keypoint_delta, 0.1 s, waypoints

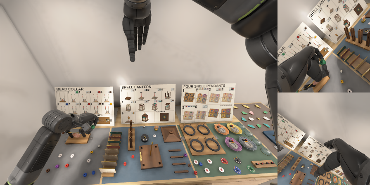R -21 97 353, 0 100 0, -5 0 100, 96, tips 15 -12 123, 21 106 124, 4 106 125, -13 107 122, -28 104 102. L -257 507 336, 1 100 0, -27 0 -96, 6, tips 18 -32 106, 18 -62 108, 6 -44 65, -10 -41 58, -21 -41 52. Base. Head -3 36. Camera 675, 0 60 80, 100 0 0

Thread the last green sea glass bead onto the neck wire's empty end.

R500500500499500500499500500t500500500 L476452497501500506500500493t500498499i500505498m500500500r500499499l500500500 B500500500
